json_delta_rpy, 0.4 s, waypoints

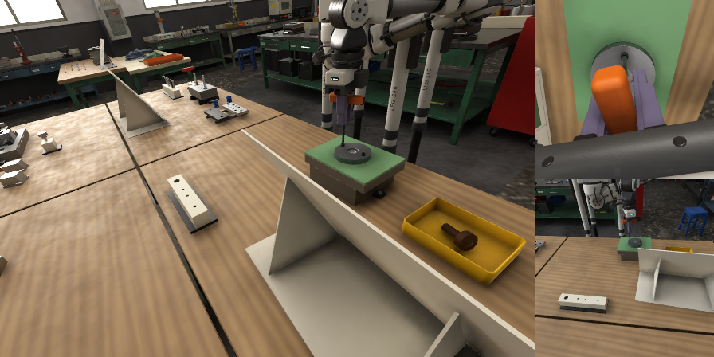R 522 219 173, 0 1 -100, -99 -17 0, 17. Base. Camera 1045 574 429, -49 -66 -56, -75 65 -11

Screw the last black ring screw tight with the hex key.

{"arm": {"position": {"x": 0.1, "y": 0.0, "z": -4.3}, "rotation": {"roll": 0.1, "pitch": -0.2, "yaw": 30.6}, "grip": 0.00}, "base": {"forward": -0.1, "left": 0.1, "turn_left": 0.0}}
